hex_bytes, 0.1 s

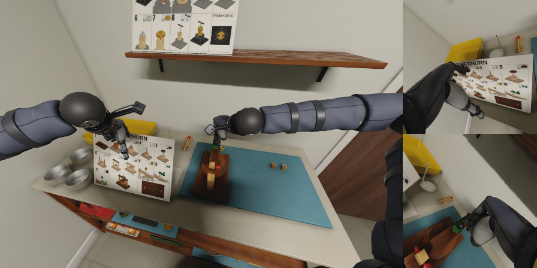R 67 360 430, -7 97 22, -30 -23 93, 0, tips 21 44 81, 18 47 124, 6 44 75, -10 40 67, -22 39 60. L -270 331 349, 0 100 0, 41 0 -91, 96, tips 15 13 123, 24 -106 124, 6 -106 125, -10 -40 66, -21 -39 59. Base. Camera 648, 0 63 78, 100 0 0

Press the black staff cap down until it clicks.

800800800800800800FFF800800800800800800800800800800800800800800800800800800800800800000800800800800800800800800800800800800800800800800800800
